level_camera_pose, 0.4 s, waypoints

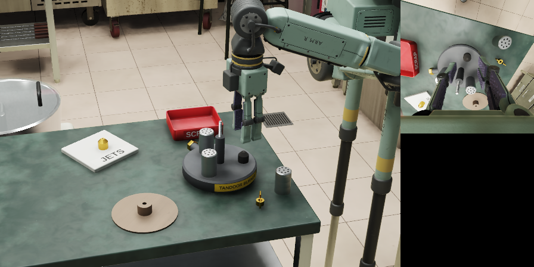R 96 686 1242, 0 100 0, 44 0 -90, 46. Base. Camera 803, 0 49 87, 100 0 0
R524672561500600500544500410046 B500500500

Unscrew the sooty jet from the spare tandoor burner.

R524687561500600500544500410046
